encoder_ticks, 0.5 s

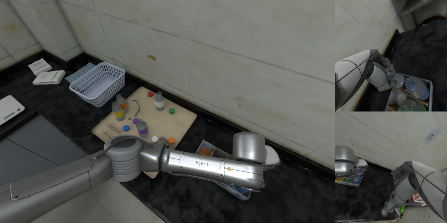R joints 81 56 -44 100 -113 97 -126, 631 -152 1206, 0 0 -100, 100 0 0, 104, tips 9 -10 133, 25 112 135, 7 113 135, -11 113 131. L joints 58 18 -49 66 38 -60 27, 810 25 881, 2 0 -100, -91 42 -1, 18, tips 16 -32 134, 26 -65 135, 6 -67 135, -11 -46 60. Torso joints 745. Base. Camera 451 71 1470, 33 50 -80, 81 -58 -3
2975,2690,1550,3190,763,3146,617,104,9,-10,133,25,112,135,7,113,135,-11,113,131,2712,2253,1485,2802,2480,1367,2357,18,16,-32,134,26,-65,135,6,-67,135,-11,-46,60,745,0,0,2048

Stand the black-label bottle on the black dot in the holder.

2975,2690,1550,3189,763,3146,616,104,9,-10,133,25,112,135,7,113,135,-11,113,131,2712,2253,1485,2802,2479,1368,2357,20,15,-31,134,26,-66,135,6,-68,135,-11,-46,60,745,0,0,2048
